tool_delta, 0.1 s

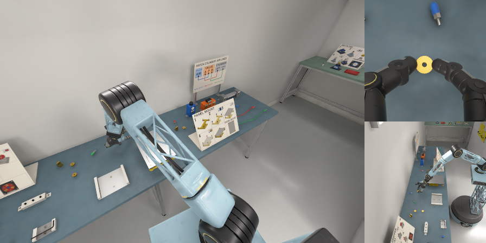R -519 863 707, -41 84 36, 66 0 75, 21, tips 0 -25 176, 30 115 165, 0 20 178, -30 112 167. Base. Camera 928, 0 67 74, 100 0 0

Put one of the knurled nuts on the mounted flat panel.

R500500501500500500485t500504499i500501499m500495499r500504497 B500500500
